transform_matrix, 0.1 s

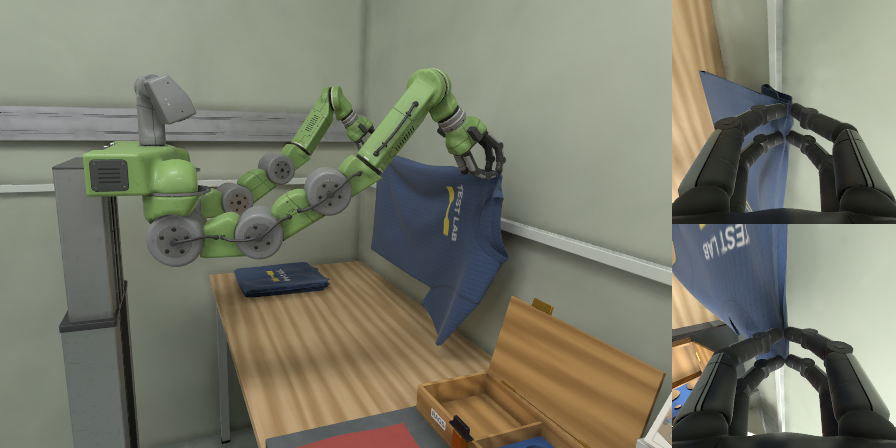R 782 -300 545, 71 1 -70, 70 2 71, 0, tips 18 -9 145, 18 8 145, -18 8 145, -18 -7 144. L 773 309 543, 71 0 -71, 71 1 71, 2, tips 18 12 146, 18 -6 142, -18 -7 143, -18 10 145. Base. Camera 84 -1196 650, 32 92 -22, 94 -33 2
right matrix: -0.020 0.704 0.710 0.782 1.000 0.022 0.006 -0.300 -0.011 0.710 -0.704 0.545; gripper: 0.000; thumb: 0.018 -0.009 0.145; index: 0.018 0.008 0.145; middle: -0.018 0.008 0.145; ring: -0.018 -0.007 0.144
left matrix: -0.008 0.705 0.709 0.773 1.000 0.014 -0.003 0.309 -0.012 0.709 -0.705 0.543; gripper: 0.002; thumb: 0.018 0.012 0.146; index: 0.018 -0.006 0.142; middle: -0.018 -0.007 0.143; ring: -0.018 0.010 0.145
base: 0.000 0.000 0.000

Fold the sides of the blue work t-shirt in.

right matrix: -0.019 0.703 0.710 0.782 1.000 0.022 0.005 -0.300 -0.012 0.710 -0.704 0.549; thumb: 0.018 0.012 0.133; index: 0.018 -0.022 0.126; middle: -0.018 -0.022 0.125; ring: -0.018 0.022 0.125
left matrix: -0.008 0.704 0.710 0.773 1.000 0.014 -0.003 0.309 -0.012 0.710 -0.704 0.547; gripper: 0.000; thumb: 0.019 -0.011 0.133; index: 0.018 0.021 0.127; middle: -0.018 0.020 0.127; ring: -0.018 -0.022 0.125
